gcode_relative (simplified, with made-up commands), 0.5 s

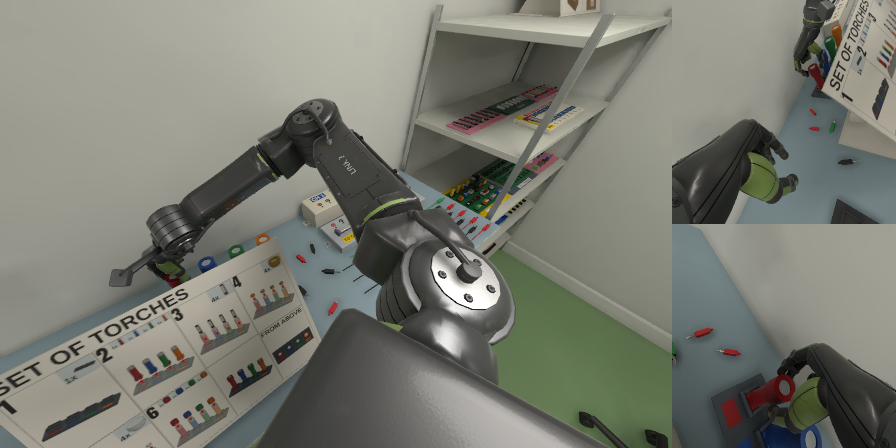R 557 -158 124, -1 -1 -100, 99 13 -1, 42, tips 15 18 124, 24 75 125, 6 75 125, -10 40 65, -22 39 59. L 557 195 232, 0 0 -100, -50 87 0, 13, tips 15 -27 124, 15 -66 125, 7 -44 74, -10 -40 66, -21 -39 60. Base. Head -59 44. Camera 67 -70 618, 37 -62 -70, -86 -51 0

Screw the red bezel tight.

T1 G91 G1 X-0.4 Y1.1 Z0.1 A0.0 B0.0 C0.0 S28.4
T1 M100 (thumb) 0.4 7.7 -0.5
T1 M100 (index) -0.5 -4.1 0.2
T1 M100 (middle) 0.0 -4.5 -0.4
T1 M100 (ring) 0.0 1.1 0.9
T2 G91 G1 X0.2 Y0.4 Z-0.2 A0.0 B0.0 C0.0 S12.5
